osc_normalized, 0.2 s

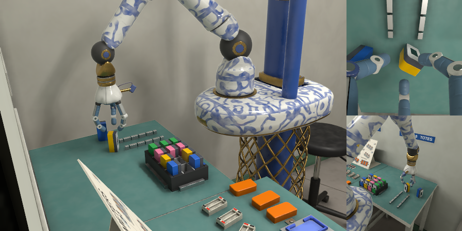R 507 -95 90, 0 0 -100, 46 89 0, 48, tips 0 -32 147, 28 16 146, -27 16 147. Base. Camera 791 946 553, -41 -83 -38, -89 46 -4

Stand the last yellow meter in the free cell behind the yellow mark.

[0.001, 0.003, -0.063, 0.000, 0.000, -0.015, 0.37, 0.000, 0.019, 0.000, -0.008, -0.002, 0.000, 0.019, -0.012, 0.000, 0.000, 0.000, 0.000]
